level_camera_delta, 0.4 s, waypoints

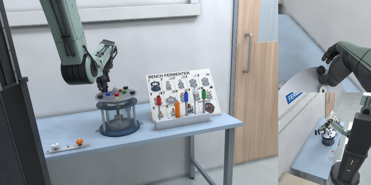R -230 219 1033, 0 100 0, -45 -1 89, 49, tips 14 23 148, 30 91 150, 8 91 150, -13 48 80. Base. Camera 439, -2 24 97, 100 8 0

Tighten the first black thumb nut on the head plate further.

R502502488500500500502t506498500i500500500m500500500r500500500 B500500500
